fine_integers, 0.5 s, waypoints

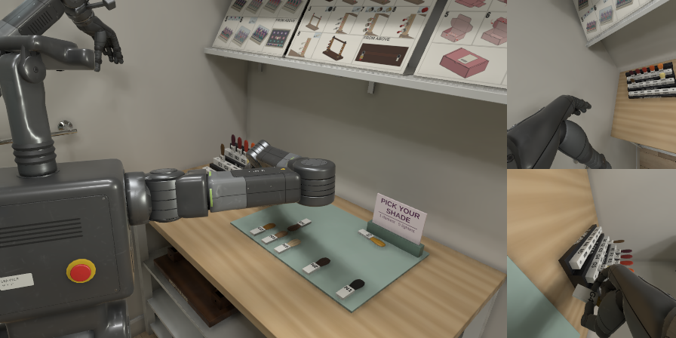R 429 -595 100, 21 -58 -78, 93 36 -2, 10, tips 18 29 106, 18 64 108, 7 44 63, -10 42 56, -22 42 52. L 511 -123 508, 7 -4 -100, -86 50 -8, 96, tips 15 12 123, 21 -106 124, 4 -106 125, -13 -107 122, -28 -104 102. Base. Camera -660 -179 650, 87 -30 -39, -31 -95 3
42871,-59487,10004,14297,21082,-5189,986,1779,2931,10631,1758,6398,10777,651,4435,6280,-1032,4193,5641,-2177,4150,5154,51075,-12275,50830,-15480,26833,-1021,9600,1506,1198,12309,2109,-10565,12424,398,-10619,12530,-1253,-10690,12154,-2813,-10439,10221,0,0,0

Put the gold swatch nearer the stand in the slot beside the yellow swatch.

55198,-55674,13004,11286,16829,-8154,0,1809,3569,10321,1866,5678,10470,651,4438,6271,-958,4141,5652,-2105,4066,5223,51117,-12276,50800,-15482,26835,-1024,9600,1506,1197,12309,2109,-10565,12424,398,-10619,12530,-1253,-10690,12154,-2813,-10439,10221,-15,-34,6
